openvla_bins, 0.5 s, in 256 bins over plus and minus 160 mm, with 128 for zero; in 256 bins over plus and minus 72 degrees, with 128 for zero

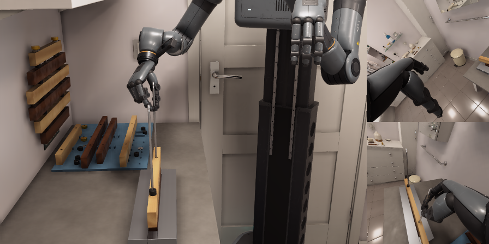R -93 -50 1201, 35 93 9, -67 31 -68, 4, tips 17 33 123, 25 61 125, 6 44 67, -13 41 59. L 265 -154 919, 2 94 33, 23 -32 92, 96, tips 17 13 122, 29 -106 123, 6 -107 125, -18 -107 121. Camera 627, -2 -94 -33

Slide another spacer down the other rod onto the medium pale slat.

129 214 157 128 128 127 0 128 128 128 128 128 128 128 128 128 128 128 128 128 128 128 128 128 128 255 128 128 128 128 128 128 128 128 128 128 128 128
